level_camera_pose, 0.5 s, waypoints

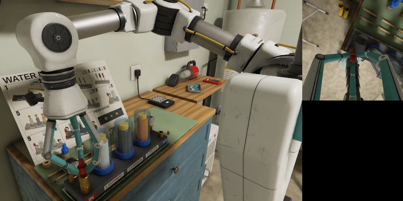R -155 317 357, 7 100 2, 67 -6 74, 15, tips 0 -12 198, 12 8 199, -13 8 199. Base. Camera 433, 1 38 93, 100 -2 0
R461579339507600502567494574015t500500500i500500500m500500500 B500500500

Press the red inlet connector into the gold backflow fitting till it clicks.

R461583339507600502567494574032t500525490i464480480m536478480
